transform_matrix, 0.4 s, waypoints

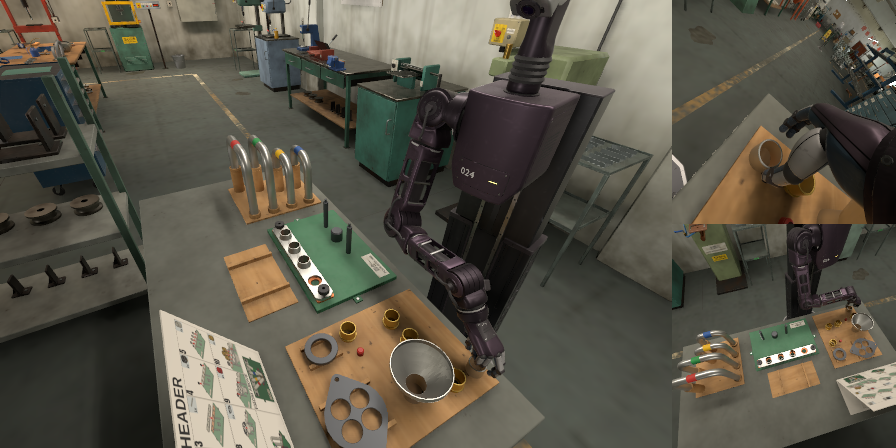R 265 187 55, 0 0 -100, 21 98 0, 55, tips 12 5 105, 20 73 105, 6 73 105, -8 33 55, -18 33 50. Base. Camera 785 266 741, -53 -60 -60, -76 65 1
matrix: -0.979 0.206 -0.002 0.265 0.206 0.979 -0.002 0.187 0.002 -0.003 -1.000 0.055; gripper: 0.055; thumb: 0.012 0.005 0.105; index: 0.020 0.073 0.105; middle: 0.006 0.073 0.105; ring: -0.008 0.033 0.055; little: -0.018 0.033 0.050
base: 0.000 0.000 0.000

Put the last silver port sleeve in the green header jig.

matrix: -0.979 0.206 -0.002 0.266 0.206 0.979 -0.003 0.186 0.002 -0.003 -1.000 0.027; gripper: 0.042; thumb: 0.013 0.012 0.105; index: 0.020 0.064 0.105; middle: 0.006 0.065 0.105; little: -0.017 0.033 0.049
base: 0.000 0.000 0.001
